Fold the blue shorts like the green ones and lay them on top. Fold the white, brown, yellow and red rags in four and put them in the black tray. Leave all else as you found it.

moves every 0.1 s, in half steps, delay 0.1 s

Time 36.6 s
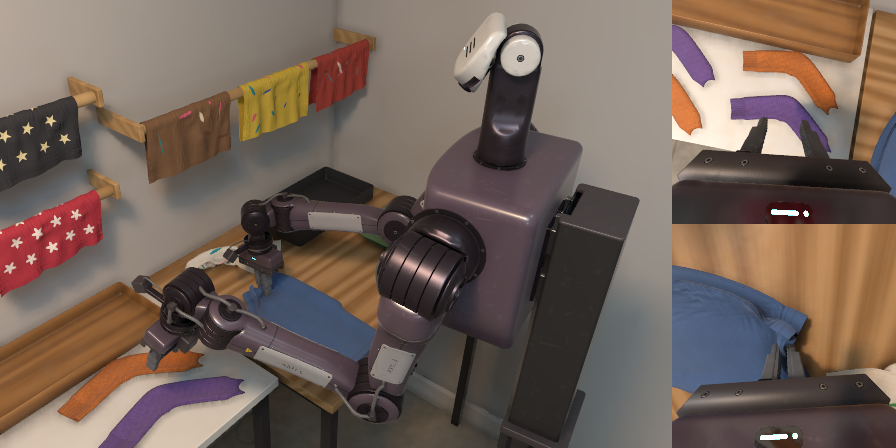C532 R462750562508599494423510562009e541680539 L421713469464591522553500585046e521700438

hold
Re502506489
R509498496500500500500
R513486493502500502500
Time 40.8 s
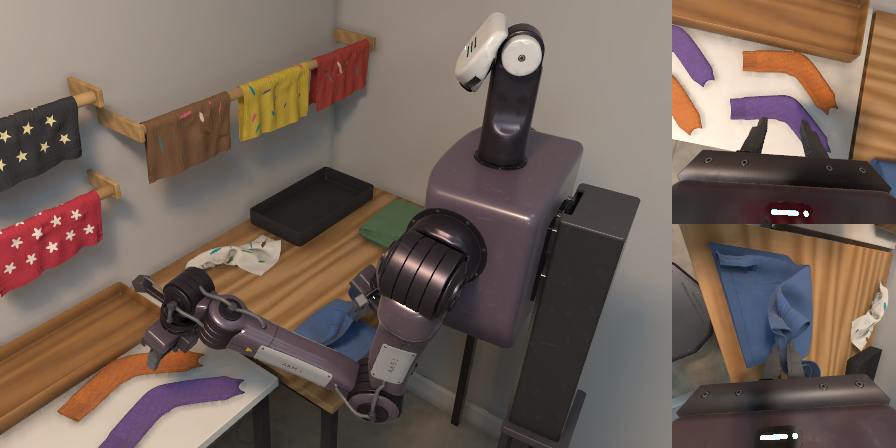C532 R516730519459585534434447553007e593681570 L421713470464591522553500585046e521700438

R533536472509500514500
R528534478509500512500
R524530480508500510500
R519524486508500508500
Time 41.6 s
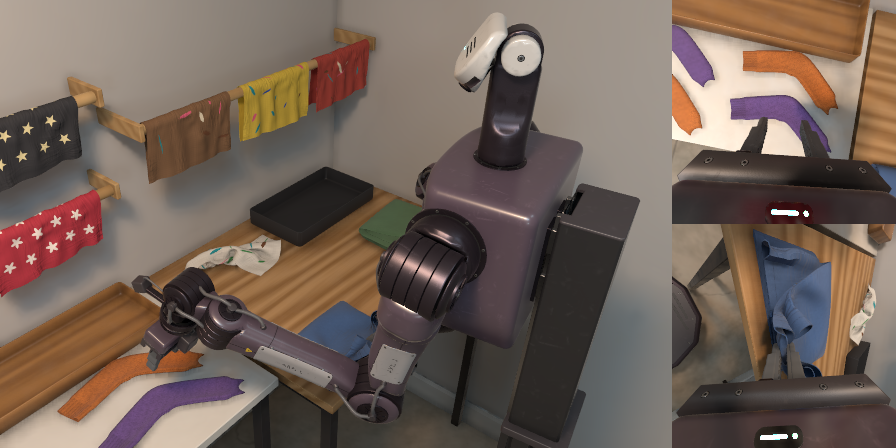C532 R525742511447573543443432546007e565676570 L421713469464591522553500585046e521700438

hold
hold
R502500500500500502500
hold
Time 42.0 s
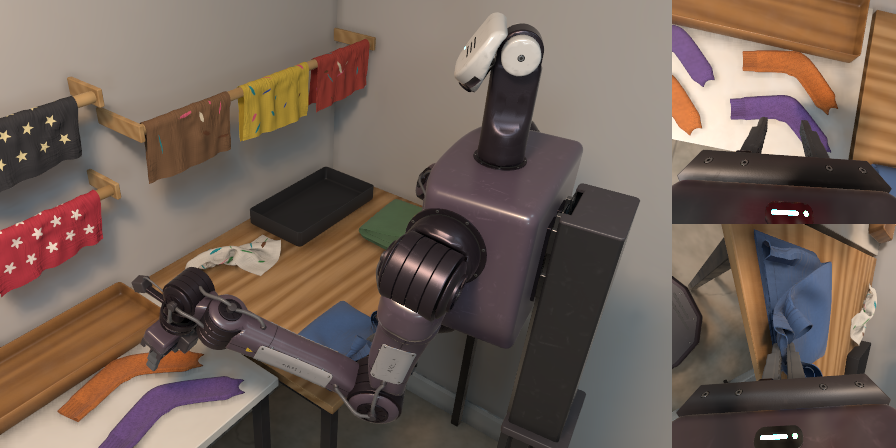C532 R525742511447573543443432546007e566676570 L421713469464591522553500585046e521700438

hold
R502498500
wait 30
R502502500502500502500
R502504500503500503500
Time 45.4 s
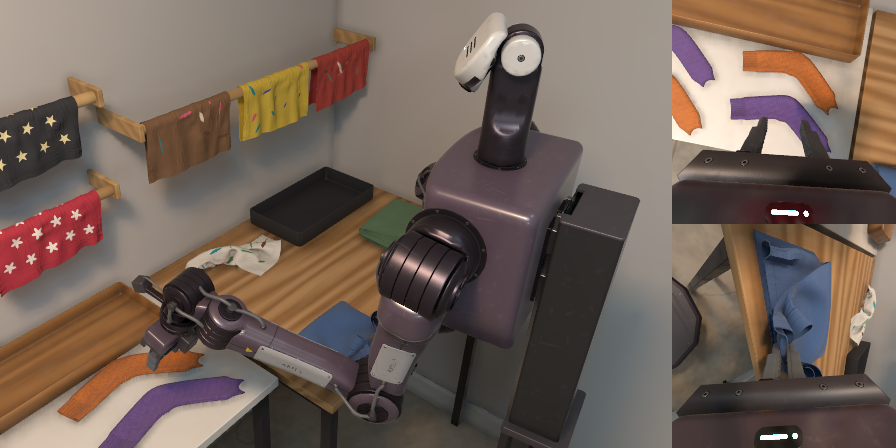C532 R525742511447573543443432546007e565675570 L421713469464591522553500585046e521700438

R502506500506500507500
R502508500506500509500
R502508498506500509500
R502504500508500508500
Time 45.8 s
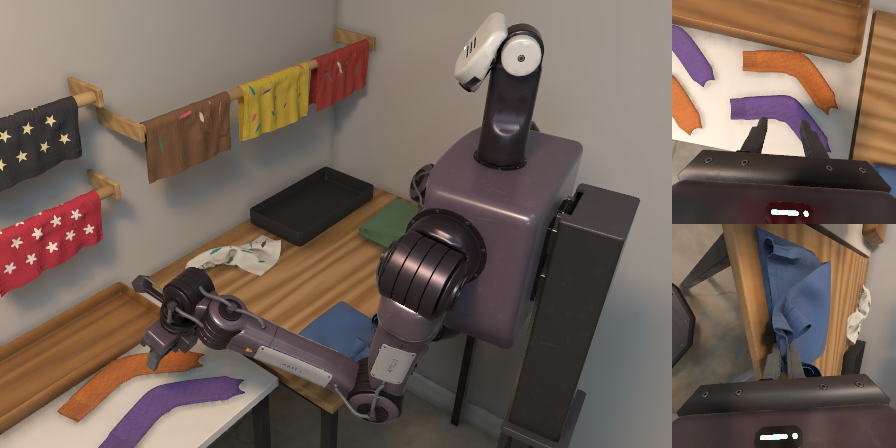C532 R525744511444569545446428543007e561675568 L421713469464591522553500585046e521700438

R502502500508500508500
R500502500506500509500
R500502500506500509500
R502502500506500509500
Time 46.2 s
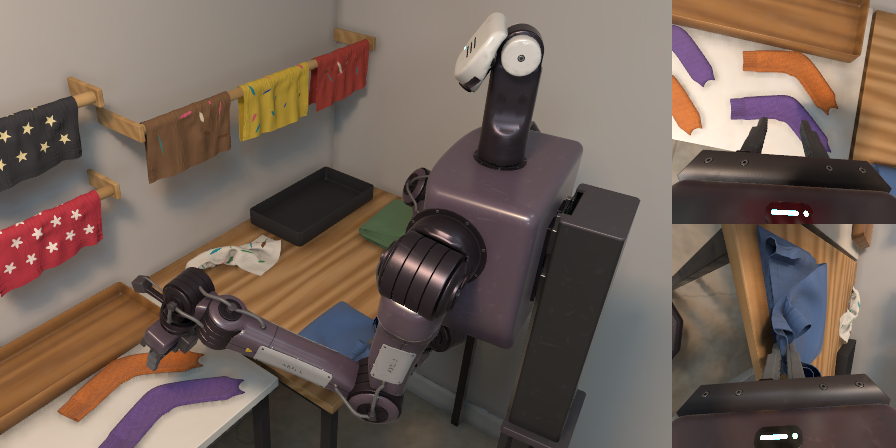C532 R525745511440563549451422539007e557676565 L421713469464591522553500585046e521700438

R502502500506500509500
R502500500508500508500
R502498500508500508500
R502498500506500507517
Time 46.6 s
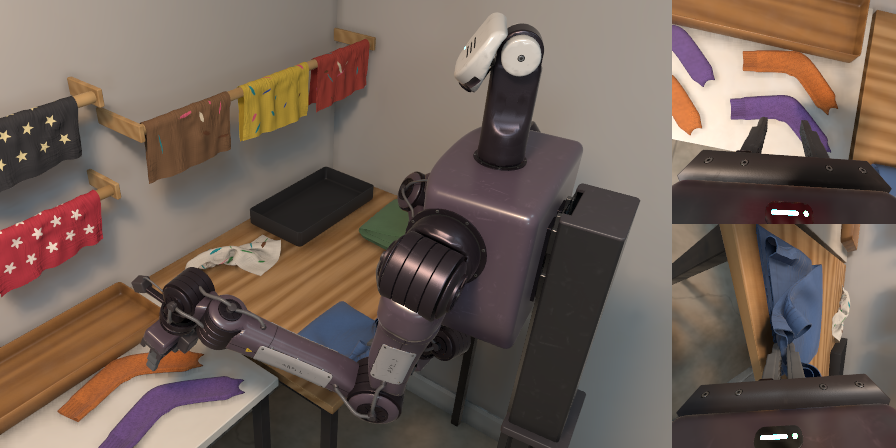C532 R525745511436556552456417535007e554677561 L421713469464591522553500585046e521700438

R500494500
R500490502498500500533
R504484499497500497500
R505482497494500493535
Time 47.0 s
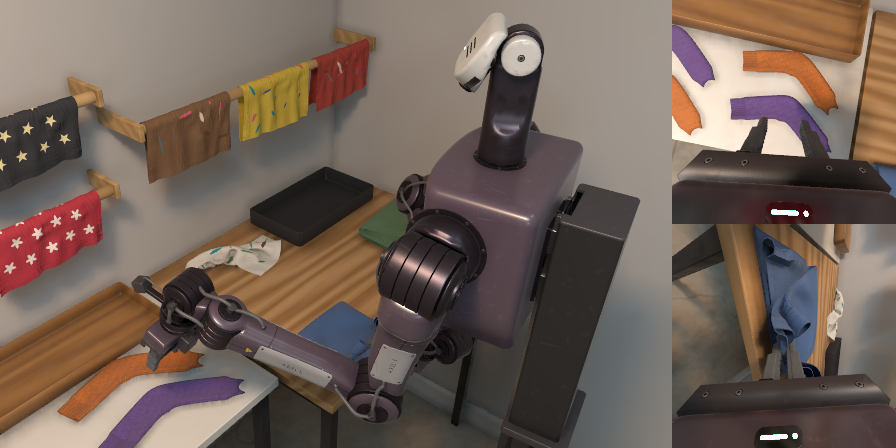C532 R525744511434554553458416534007e553677561 L421713469464591522553500585046e521700438

R507482494494500491500
R507482496494500491512
R507482496492500493500
R507482494492500493500
